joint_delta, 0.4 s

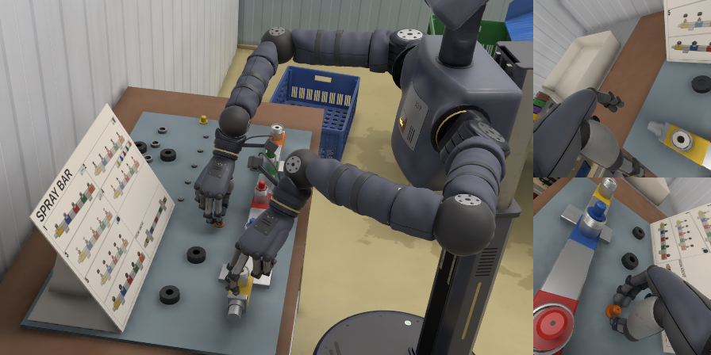R joints 84 25 -99 91 78 -42 10, 551 22 37, 0 0 -100, 50 87 0, 18, tips 15 30 124, 24 63 125, 6 63 125, -10 40 66, -22 39 60. L joints 116 65 -117 119 60 -84 96, 514 347 153, 0 0 -100, -76 -64 0, 92, tips 15 7 124, 24 -100 125, 6 -100 125, -10 -40 66, -21 -39 60. Torso joints 689. Camera 665 1330 1063, -14 -81 -57, -99 13 5

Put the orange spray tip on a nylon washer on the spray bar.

R492498498496493506500489t500505500i499492500m500492500r500500500l500500500 L500500500500500500500499t500500500i500500500r500500500l500500500
